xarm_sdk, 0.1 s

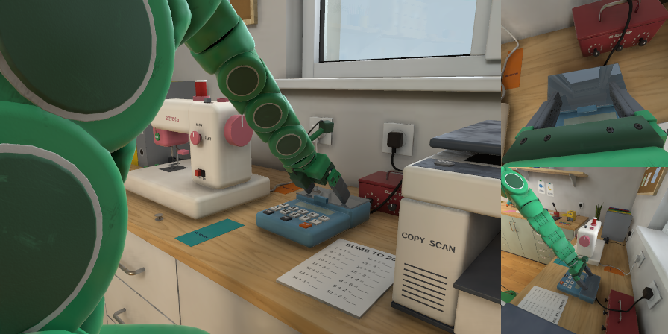R 355 690 71, 50 47 -73, 68 -73 0, 89. Camera 196 -132 335, -2 97 -24, 100 1 -2
arm.set_servo_cartesian([355.2, 690.0, 71.2, -180.0, -43.4, 42.9])
arm.set_gripper_position(804)

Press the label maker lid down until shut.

arm.set_servo_cartesian([355.3, 690.2, 77.9, -180.3, -42.7, 43.1])
arm.set_gripper_position(849)
